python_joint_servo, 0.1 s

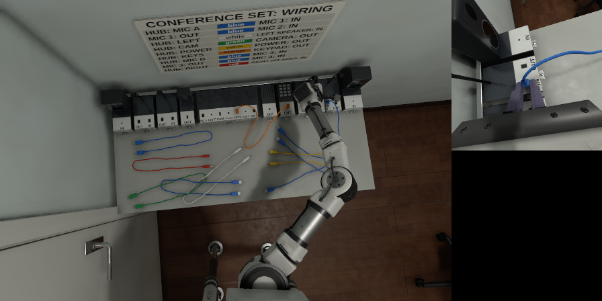R joints 43 99 -124 68 75 -72 115, 872 -286 59, 11 -58 -81, -99 -14 -4, 15. Torso joints 674. Base. Camera 489 109 1319, 13 1 -99, 4 -100 0
arm.servo_j([0.745, 1.723, -2.160, 1.182, 1.310, -1.251, 2.005])
arm.gripper.move(0.015)
torso.move(0.674)
base.move(0.000, 0.000, 0.000)

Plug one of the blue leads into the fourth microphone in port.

arm.servo_j([0.740, 1.704, -2.161, 1.165, 1.308, -1.244, 2.000])
arm.gripper.move(0.000)
